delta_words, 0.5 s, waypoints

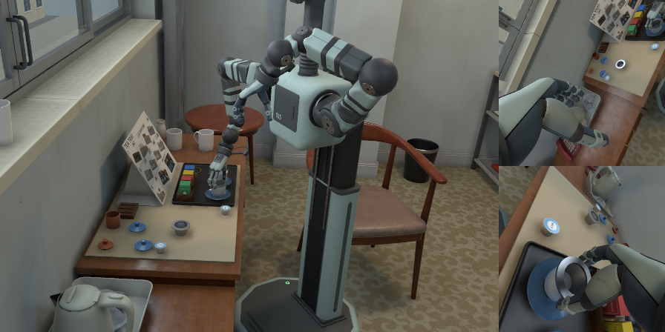R -87 971 1912, -1 100 0, -51 -1 -86, 67, tips 12 0 104, 20 80 105, 5 80 105, -8 36 47. L 37 478 1352, 17 98 -6, 92 -18 -35, 70, tips 13 2 105, 17 -81 105, 3 -81 105, -11 -81 102. Base. Camera 1678, 2 42 91, 100 -4 0

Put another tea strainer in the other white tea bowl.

R right 0 open 13t500493500i500506500m500506500r500498507 L right 0 open 1t500501500i500500500m500500500r500500500 B500500500
